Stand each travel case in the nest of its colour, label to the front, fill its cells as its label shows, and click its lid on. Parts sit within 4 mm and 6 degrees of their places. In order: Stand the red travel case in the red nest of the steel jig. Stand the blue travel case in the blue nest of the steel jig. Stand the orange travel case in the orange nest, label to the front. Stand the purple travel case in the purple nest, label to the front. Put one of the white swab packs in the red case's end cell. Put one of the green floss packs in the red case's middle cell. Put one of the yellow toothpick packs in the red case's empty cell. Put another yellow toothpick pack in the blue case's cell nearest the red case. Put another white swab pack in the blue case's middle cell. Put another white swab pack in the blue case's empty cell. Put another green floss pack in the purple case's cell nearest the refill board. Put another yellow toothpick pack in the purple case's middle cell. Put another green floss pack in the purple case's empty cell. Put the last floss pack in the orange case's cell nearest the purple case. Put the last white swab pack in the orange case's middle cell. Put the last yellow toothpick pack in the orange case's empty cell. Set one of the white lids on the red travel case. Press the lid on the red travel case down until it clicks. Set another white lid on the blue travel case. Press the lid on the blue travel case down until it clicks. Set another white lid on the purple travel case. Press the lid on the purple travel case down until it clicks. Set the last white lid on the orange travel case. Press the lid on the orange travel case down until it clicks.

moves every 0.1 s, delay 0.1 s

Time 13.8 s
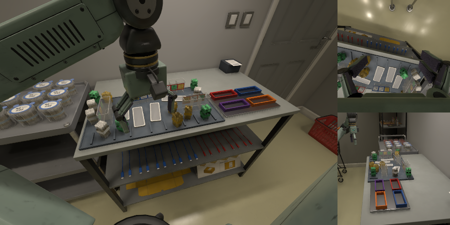C542 R485560314500600500413500451120e416534268 E471541

hold
B501498499
B505494496
B510487491
B515480487
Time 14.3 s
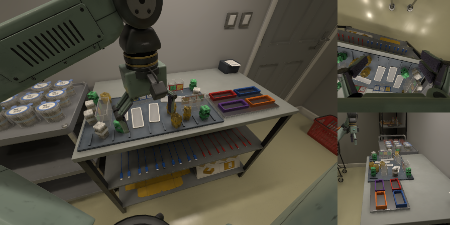C541 R485560314500600500413500451120e415534267 E471541

B519474483
B522469480
B525465477
B527461475
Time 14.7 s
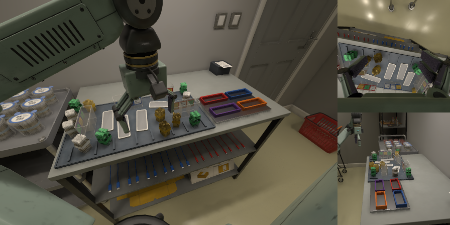C541 R485560314500600500413500451120e414534265 E471541

B528459473
B529459473
B529459473
B529460473
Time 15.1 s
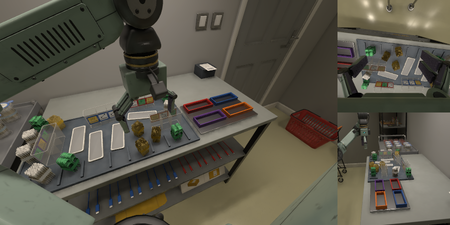C541 R485560314500600500413500451120e414534264 E471541

B527462475
B525465477
B522469480
B518474483
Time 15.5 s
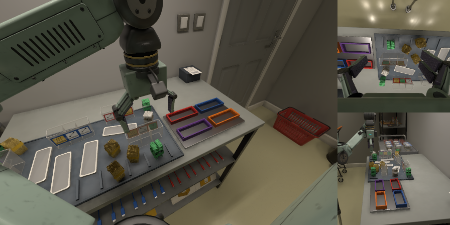C542 R485560314500600500413500451120e414534265 E471541

B515480487
B510486491
B505493495
hold
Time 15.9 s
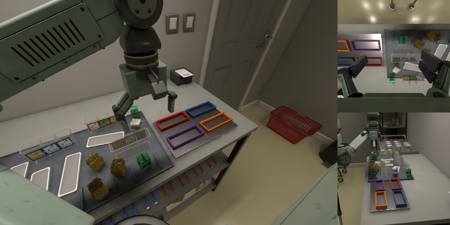C542 R485560314500600500413500451120e415534267 E471541

hold
hold
hold
hold
E509506
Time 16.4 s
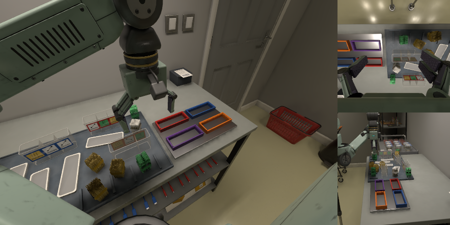C542 R485560314500600500413500451120e416534268 E471541

E533522
E564544
E589561
E596566
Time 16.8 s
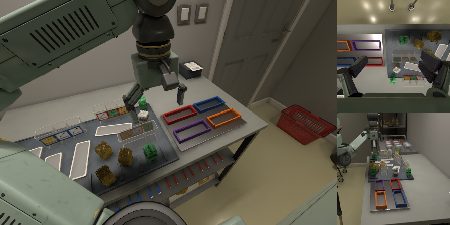C546 R495559316500600500408500461120e420532277 E477545

E579554
hold
hold
hold
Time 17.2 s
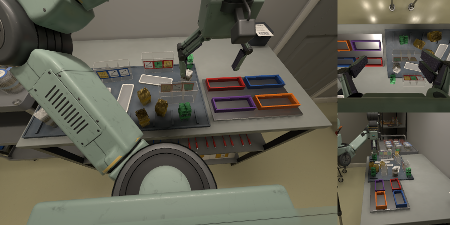C560 R524554316500600500400500495120e442527305 E497559

hold
hold
hold
hold
R495500508500498500460
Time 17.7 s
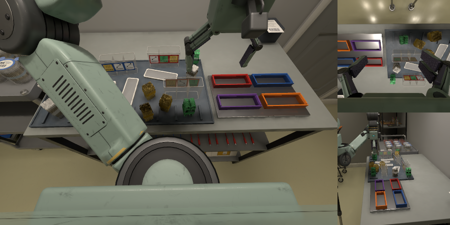C561 R527554315500600500400500497120e443527307 E499560

R490500518500495500460
R484501530500486500460
R480501537500476500460
R478502540500470500460
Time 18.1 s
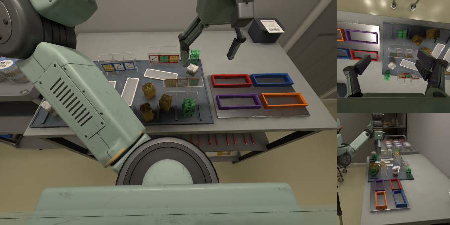C561 R521554325500600500402500482104e441529306 E499560

R478503540501468500462e494491486
R479503540501467501500e496490487
R479504539501467501500e499491490
R479506539501467500500e500493493
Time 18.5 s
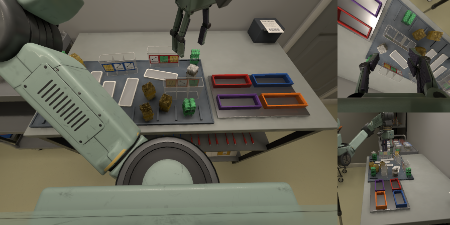C560 R512555342500600499421500439068e439526301 E499560

R478507540501467500500e500501502
R479509539501466500500e501508509
R480512539501466500500e502507508
R481515537501467500500
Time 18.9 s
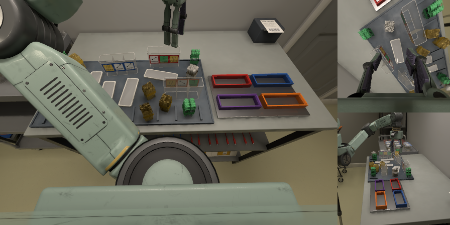C561 R503559358500600499459499409062e439526301 E499560

R480519536501468501500
R482528534501476501500
R485534530501485500500
R490532519501492500500
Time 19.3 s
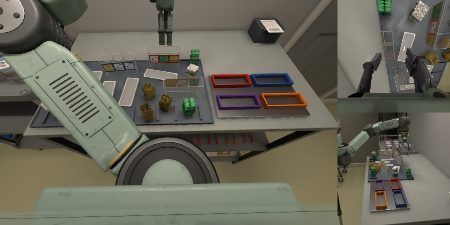C560 R494569373500600499498499400062e440528304 E499560

R496524508
R500513502
hold
hold
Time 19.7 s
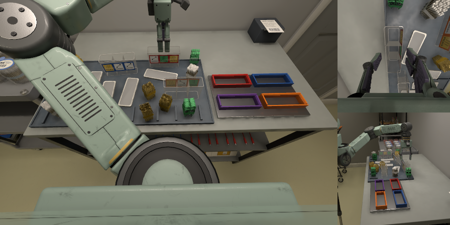C561 R493577377500600500503500400062e439533306 E499560

hold
R500500500
R500501500
R499508499
R498515499
R498518499
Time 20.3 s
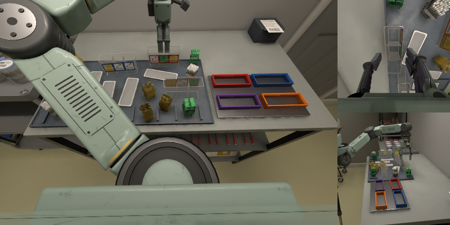C560 R492579377500600500503500400062e438534306 E499560

R499518500
R500513500
R500508500
R500504500
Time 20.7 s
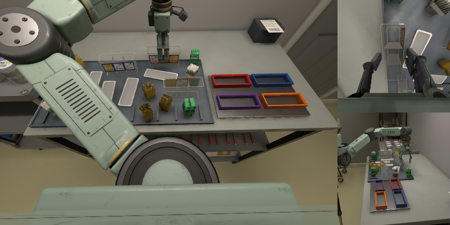C561 R492586376500600500503500400062e436537306 E499560

hold
hold
R500500500500500500480
hold
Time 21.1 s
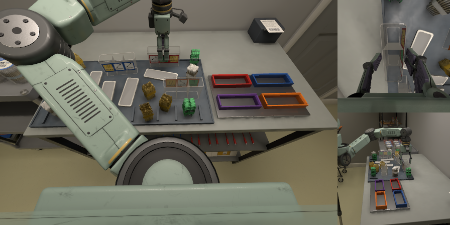C561 R492587376500600500503500400062e436537306 E499560

hold
hold
hold
hold
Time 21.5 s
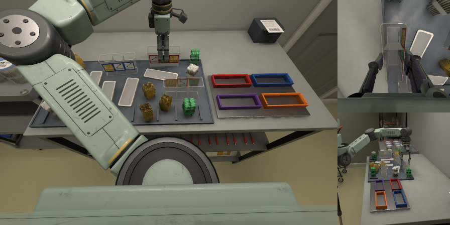C561 R492587376500600500503500400045e436537306 E499560

R500498500
R500491500
R501482499
R504469498
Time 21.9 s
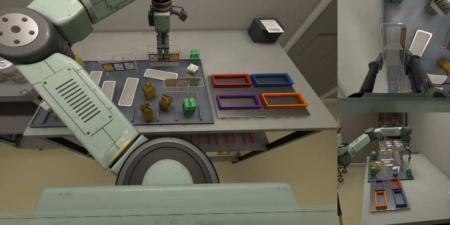C561 R492584376500600500503500400045e437537306 E499560

R509458496
R521460491
R533468487e516492510
R543480483e517497514
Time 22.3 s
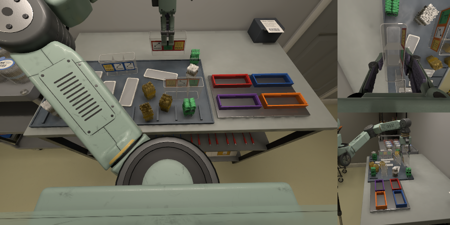C560 R498568374500600500503500400045e441530306 E499560

R546493481
R548498480
R549499479e520504518
R549500480e521507520
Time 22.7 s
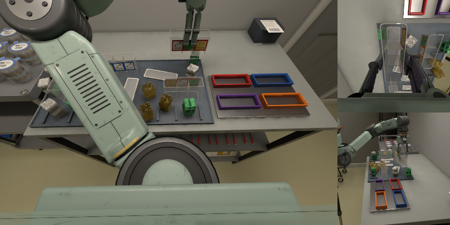C560 R518565366499600500503500400045e449527311 E499560

R547501481
R549501479
R547502479500499499500e528506519
R547506480e530510520
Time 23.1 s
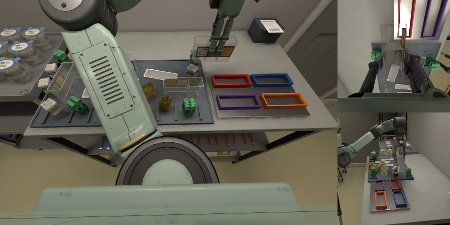C560 R539565357499600500503500400045e459528319 E499560

R547511481
R542519483
R534524486
R522526491
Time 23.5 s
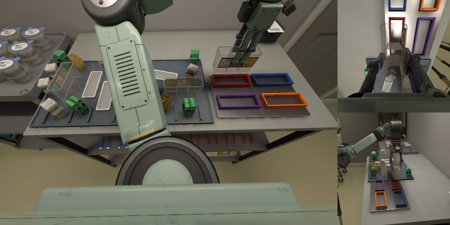C560 R558571349500600500504500400045e472530326 E499560

R509521496
R502511499
hold
hold
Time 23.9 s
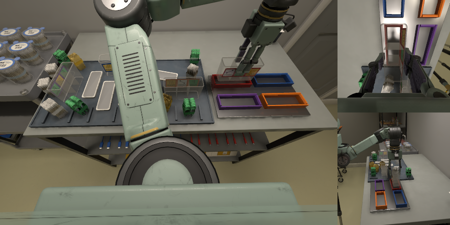C561 R563578347500600500504500400045e476532328 E499560

hold
hold
R499505499
R498510498
R498514499
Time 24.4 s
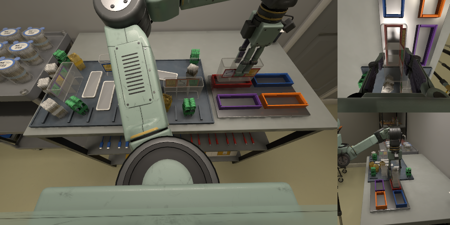C560 R562579347500600500504500400045e475533329 E499560

R499514500
R500513500
R500510500
R500506500
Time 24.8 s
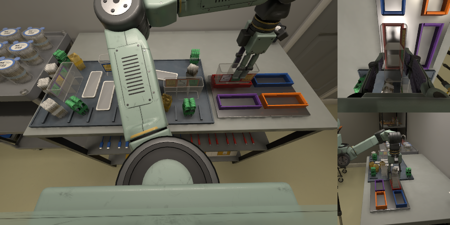C561 R562585347500600500503500400045e474535329 E499560

hold
hold
R500501499499499500515
hold
R500501499500500500500
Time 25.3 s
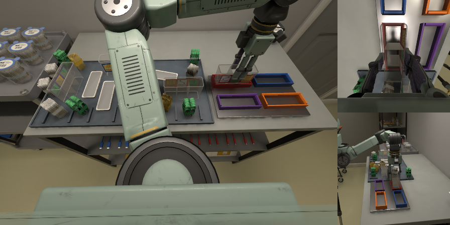C561 R562586347500600500504500400045e474536330 E499560

hold
hold
hold
R499495500
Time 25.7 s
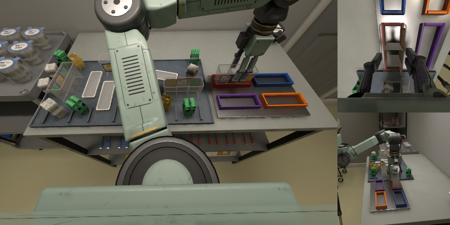C561 R562586347500600500504500400060e474536330 E499560

R498486501
R490478502
R476475504500500500503
R462479506
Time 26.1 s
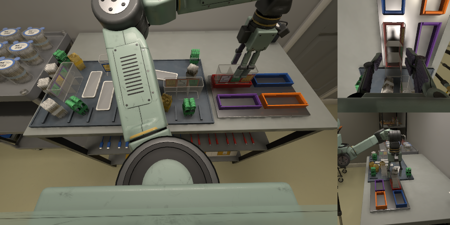C561 R560581347500600500504500400060e473534328 E499560

R452489508500499501500
R447498508
R447500508499499500500
R447500508499498500500
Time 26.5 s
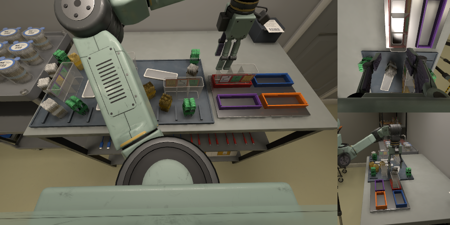C561 R541575350500600500505500400063e458534321 E499560

R448501508
R448501508500499501500
R447500509500498501500
R446500509
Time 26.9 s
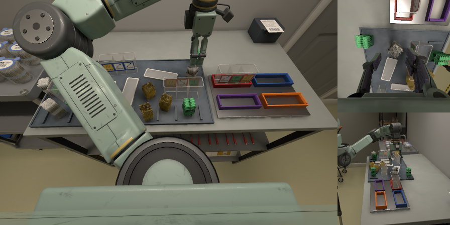C561 R518575353500600500507500400063e441538312 E499560

R446500508500498500500
R447500508e477497470
R448500508500499501500e481493470
R447500509500498501500e482501474
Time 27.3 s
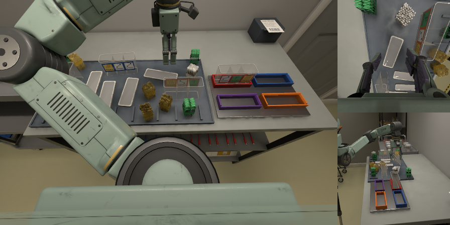C561 R495575357501600500509500400063e429541300 E499560

R447501509e484507479
R448501509500499501500e488498477
R447501508500498501500e491492476
R448501508e492497481
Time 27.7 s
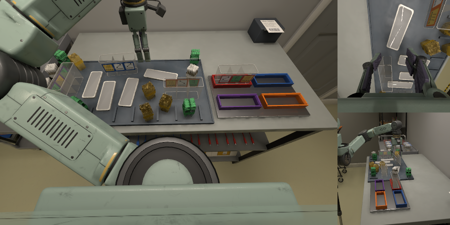C561 R472576360500600500511500401063e423542289 E499560

R448502508e492503486
R455503507
R469504505
R482504503500499501500
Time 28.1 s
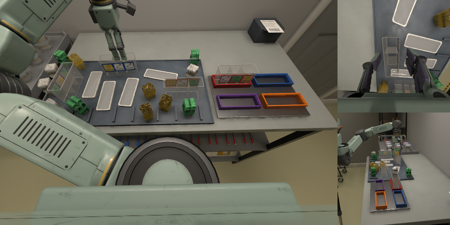C561 R450576363501600500512500401063e419542283 E499560

hold
hold
hold
hold
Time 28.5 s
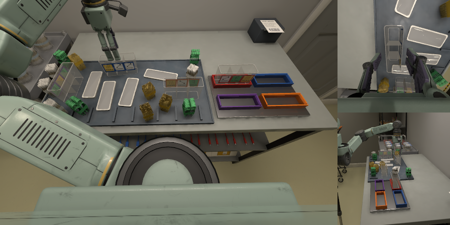C560 R445578364500600500513500401063e419543282 E499560

R500508500
R499515499
R499519499
R500518500
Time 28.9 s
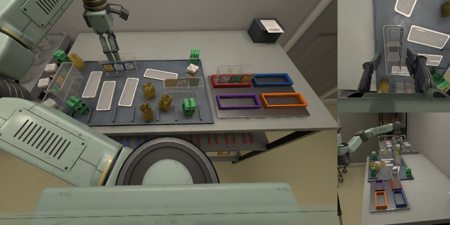C561 R445581364500600500513500401063e418544282 E499560

R500514500
R500508500
R500503500
R500501500
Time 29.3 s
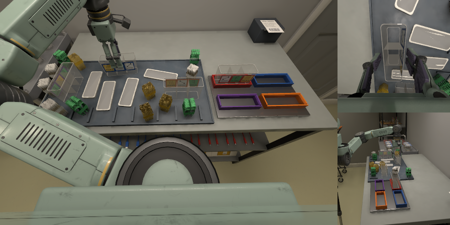C561 R445587364500600500513500401063e417547281 E499560

R500500500500500500480
hold
hold
hold
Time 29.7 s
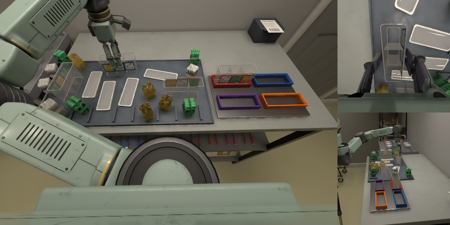C561 R445587364500600500513500401056e417547281 E499560

hold
hold
R500499500
R501491500
R504482499
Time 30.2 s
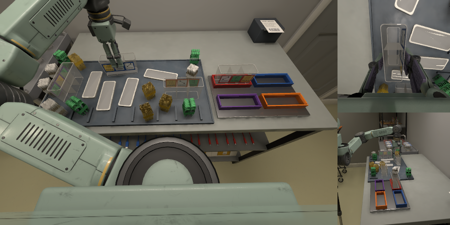C561 R445587364500600500513500401045e417547281 E499560

R515472498
R527465497
R538467497
R544475496500501500500
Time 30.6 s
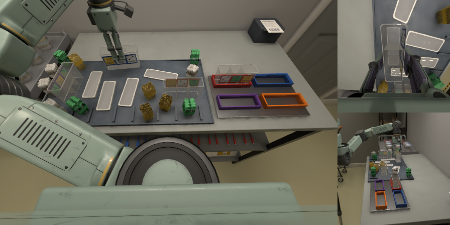C561 R452575363500600500513500401045e420541283 E499560

R549481495
R552485494
R552489494500501499500
R553492495
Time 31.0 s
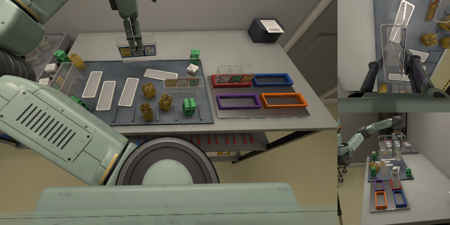C560 R472566361499600500512500401045e426534289 E499560

R553494495500502500500
R552495494
R552496494500501499500
R553497495500501499500e524496525
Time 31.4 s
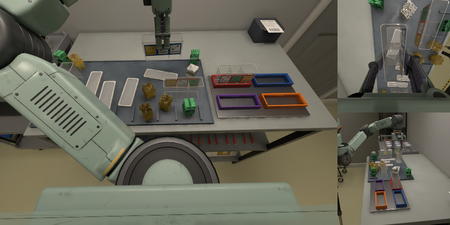C561 R495563359499600500510500401045e434529298 E499560

R552498495e526503529
R553499495500501499500e529500527
R552500495500502499500e531497524
R552500494e533504528
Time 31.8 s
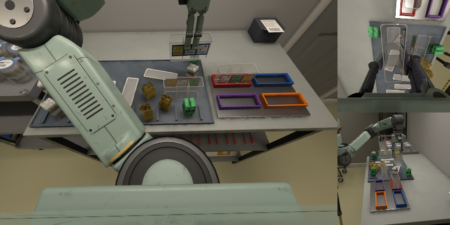C561 R518562357500600500509500400045e446527309 E499560

R553500494500501500500e537505528
R553500495500501500500
R553500494
R554500494501501499500
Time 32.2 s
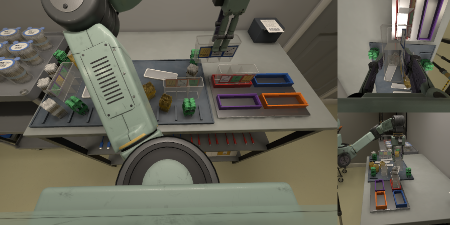C561 R541562355499600499507500400045e462527320 E499560

R552500495501502499500e543508519
R552500495e547511519
R554501494
R553500494500501500500
